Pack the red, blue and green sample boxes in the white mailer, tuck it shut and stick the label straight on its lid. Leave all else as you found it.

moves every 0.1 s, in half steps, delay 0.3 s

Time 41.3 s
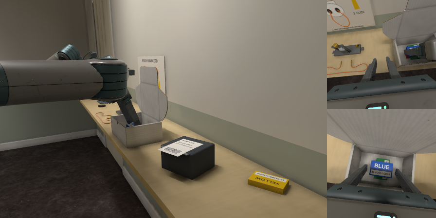C512 R466569500533593517545500411105e462511405 L435550536553581526544499410035e331519563

R557420425509474496470 L561534423
R570440412509472496500 L548548438
R581456402509472496500 L534566462
R587466396508470495500 L523578482
R592474395508470495500 L515574495
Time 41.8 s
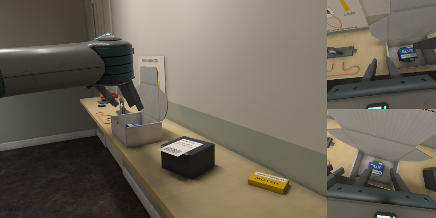C512 R471549492532591526556503417065e468501393 L444553525553581526544500410035e347522560

R599480397509470496500 L510560499500502500465
R603486402509470496500 L504536500
R606492404509470496500 L503518499
R612496410510470495500
R615502416510470495500 L503514495
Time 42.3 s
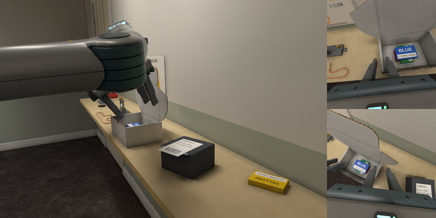C512 R488542474529589537571506430036e477502366 L449566521552581526545500410018e352530558

R620506422510470495500 L513514475
R623508429510470495500 L526514452500498500500
R622510435510470495500 L538514432
R616514443510472495500 L543514421
R594520467510474495500 L545514417498498499500
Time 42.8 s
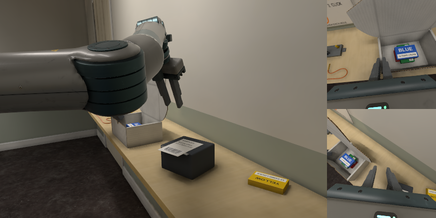C512 R509542457522585548584508447036e478507345 L450567521553581527544501410008e352530557

R567526491508478495500 L545514417498496499500
R539520506505484496500 L544514416
R519514507 L544514416
L544514416498498499500
L541514420
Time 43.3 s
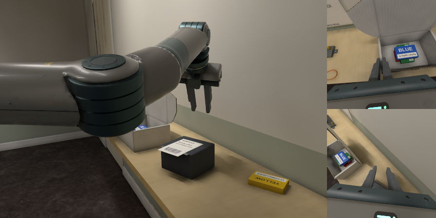C512 R529545448514581557593509464036e478512339 L457567508552581528546501411008e367532551

L532514438498498499500
hold
hold
hold
hold
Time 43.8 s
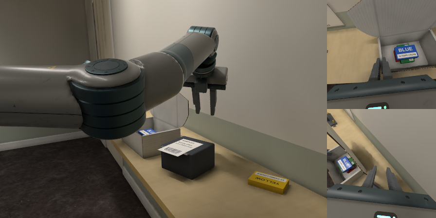C512 R532547449513581558594508467036e478514341 L465567494552581529547501412008e382534541

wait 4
R499500502
hold
hold
R493500500 L503524492
R485500498 L504530490497502501500
R470500488 L504532490
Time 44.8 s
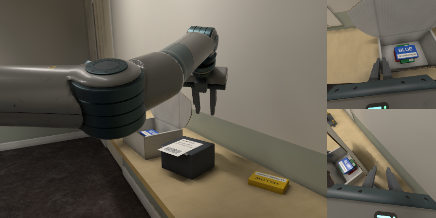C512 R531547449513581558594508467036e478514341 L466567492552581529548501412008e384534540

R456502477
R442504468500504500500
R432506466500510500500
R421508471499518502500
R412508482498526503500
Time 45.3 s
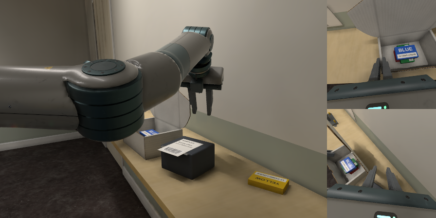C512 R528547448514580558594508467036e477514338 L466567492552580529548500412009e384534540

R410506500498536506500
R414504516498542506500
R425502536498540506500
R437498550500536504500e510482559
R454496561500528504500
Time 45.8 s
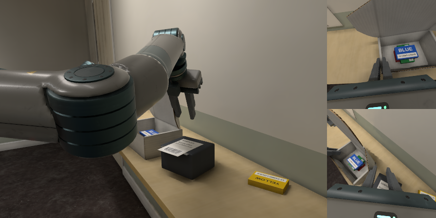C512 R513548443520581555589508456036e476515328 L466567492552580529548501412008e384534540

R467494560499520502500
R474494522
R474498477
R462508445
R450520437501502503500 L504532490496500502527
